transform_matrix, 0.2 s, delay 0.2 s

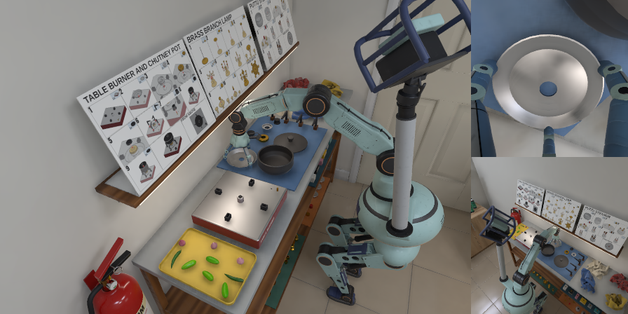R 604 84 846, 0 -1 -100, 0 100 -1, 142, tips 0 -83 145, 68 39 147, -68 38 147. Base. Camera 28 1108 1791, 40 -67 -62, -88 -46 -7
matrix: -1.000 -0.003 0.002 0.604 -0.003 1.000 -0.008 0.084 -0.002 -0.008 -1.000 0.846; gripper: 0.142; thumb: 0.000 -0.083 0.145; index: 0.068 0.039 0.147; middle: -0.068 0.038 0.147
base: 0.000 0.000 0.000

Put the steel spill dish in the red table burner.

matrix: -0.999 -0.003 0.052 0.605 -0.003 1.000 -0.003 0.084 -0.052 -0.003 -0.999 0.850; gripper: 0.128; thumb: 0.000 -0.046 0.151; index: 0.019 0.009 0.148; middle: -0.019 0.011 0.148
